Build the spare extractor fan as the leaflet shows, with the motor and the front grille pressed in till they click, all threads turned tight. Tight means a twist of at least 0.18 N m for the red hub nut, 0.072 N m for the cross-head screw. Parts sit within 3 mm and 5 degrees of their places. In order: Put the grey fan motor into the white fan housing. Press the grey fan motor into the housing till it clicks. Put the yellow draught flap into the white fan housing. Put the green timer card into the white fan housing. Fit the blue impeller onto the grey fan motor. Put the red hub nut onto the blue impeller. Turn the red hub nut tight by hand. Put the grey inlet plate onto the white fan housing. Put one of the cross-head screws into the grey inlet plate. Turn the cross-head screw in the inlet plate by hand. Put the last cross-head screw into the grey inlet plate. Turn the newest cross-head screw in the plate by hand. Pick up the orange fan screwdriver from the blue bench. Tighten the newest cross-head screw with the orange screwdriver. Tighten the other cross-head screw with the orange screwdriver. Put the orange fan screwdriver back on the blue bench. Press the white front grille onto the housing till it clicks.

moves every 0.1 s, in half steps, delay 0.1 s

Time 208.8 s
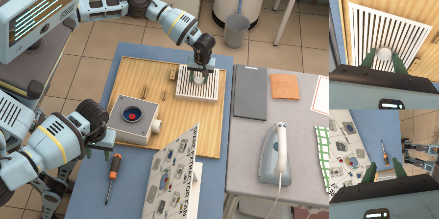C553 R460789419500600500401500514046e404735366 L550848553500600500401500512041e483773586

hold
hold
L498486498
L494468496
L481450486500502500500
L464442473
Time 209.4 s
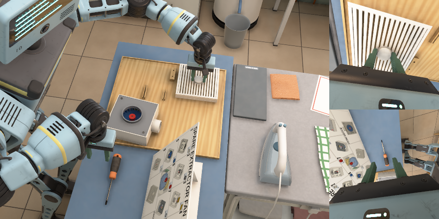C553 R460789419500600500401500514046e404735366 L549845553500600500401500512039e483772587

L445442455500504500500
R500500498 L430450444
L421458437500504502500e489462515
L419464437500506502500e494466505
L417470433500506500500e496472500
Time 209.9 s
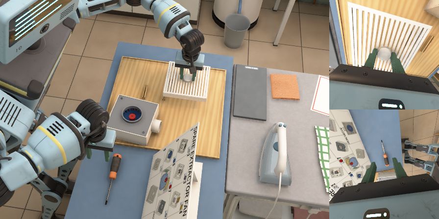C553 R460788419500600500401500514046e404735366 L534832541501600501401501515039e480762593

L415480433500504502500e501478490
L415484433500506502500
L413492433500506500500
L413496433500504500500
L413498431500504502500
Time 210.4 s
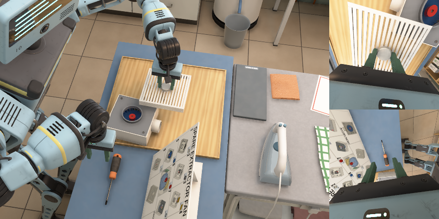C553 R460789419500600500401500514046e404735366 L512826523501600501402501520039e480756591

L415500431500506502500
L415500433500506500500e512488449
L421504437500506500500e511484443
L432506446e510494449
L451512462500502502500e509506463
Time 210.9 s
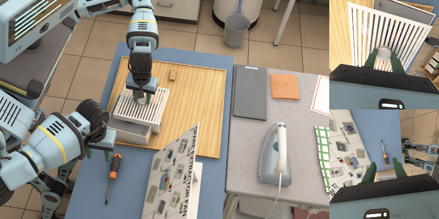C553 R460788419500600500401500514046e404734366 L489827504501600501403501525039e483752578

L472510478498502500500e504504474
L489506491
hold
hold
hold
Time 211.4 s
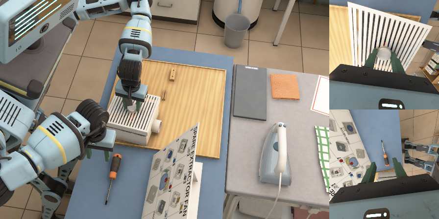C553 R460789419500600500401500514046e404735366 L481829499501600501403501526039e485753572

L500498500
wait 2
L500508500
L498518498500502502500
L498520498
L500516500500500500500
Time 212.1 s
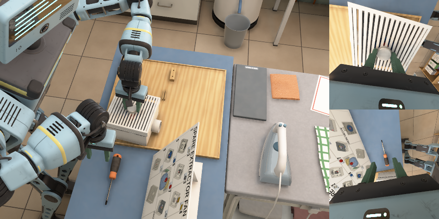C553 R460789419500600500401500514046e404735366 L481831498500600501404500527039e485754572

hold
hold
L500500500
hold
L500502500
L500508500
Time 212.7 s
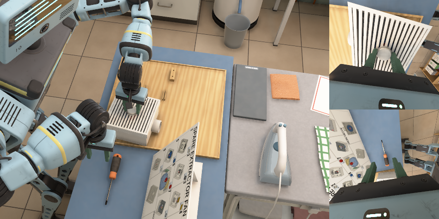C553 R460789419500600500401500514046e404735366 L481833498500600501404500527039e485756571

L500514500
L500518500
L500524500
hold
L500524502
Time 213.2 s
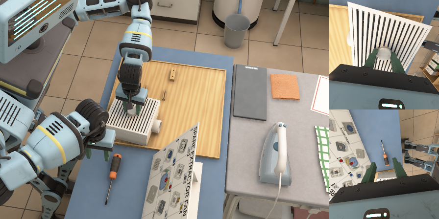C553 R460788419500600500401500514046e404735366 L481834498500600500404500527039e485756571

hold
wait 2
L500532502
L500538502
hold
hold
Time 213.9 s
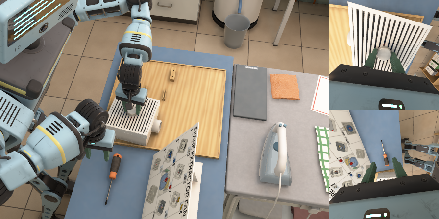C553 R460788419500600500401500514046e404735366 L481834498501600500404500527039e485757571

L500518500
L500504500
L500498500
L500494500
hold
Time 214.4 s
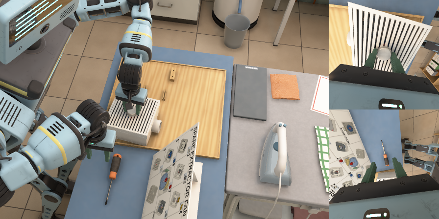C553 R460789419500600500401500514046e404735366 L481834498501600500404501527039e485757572

L500494500
hold
L500494500
hold
L500498500
L500500500500500500513
hold
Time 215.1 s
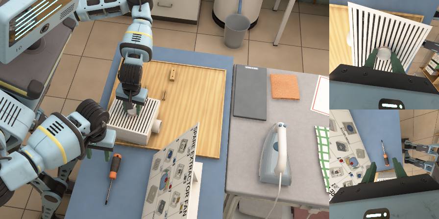C553 R460788419500600500401500514046e404735366 L482834498500600500404500527039e485757572

L500502500
hold
hold
hold
L498486502
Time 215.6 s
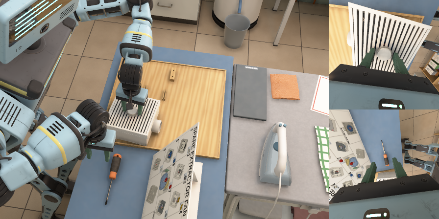C553 R460788419500600500401500514046e404735366 L482834498500600500404500527052e485757571

L500470504e494474504
L501452516e490468521
L499442532e487466539
L495444558
L498446576
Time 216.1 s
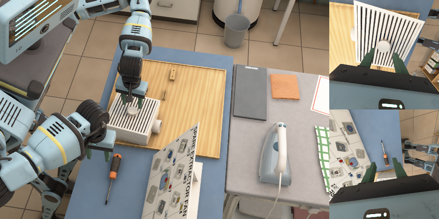C553 R460789419500600500401500514046e404735366 L481825502500600501404500527052e483751576

L497452590
L497456592
L496458594e451492590
L496458596502500500500e442492592
L496458594
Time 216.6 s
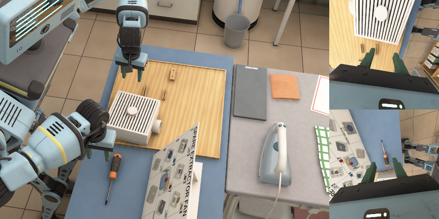C553 R460788419500600500401500514046e404735366 L480812525500600500404500527052e472747601

L496458594
L497458588
L497462580
L497472558
L499482538
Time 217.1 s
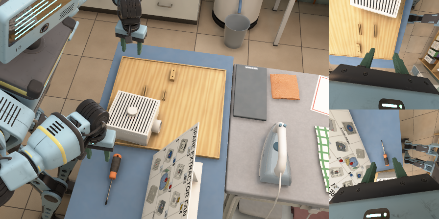C553 R460788419500600500401500514046e404735366 L479801549500600500404500527052e455750622

L501492518
hold
hold
hold
hold
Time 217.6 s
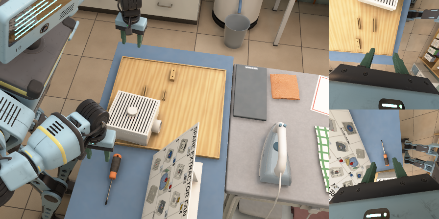C553 R460789419500600500401500514046e404735366 L479798555500600501404500527052e452752626

hold
hold
hold
hold
hold
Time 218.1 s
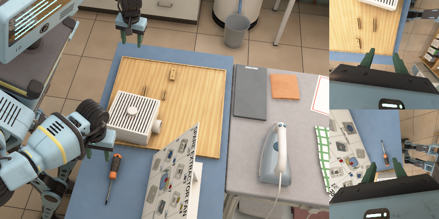C553 R460788419500600500401500514046e404735366 L479798555500600501404500527052e452752626

done
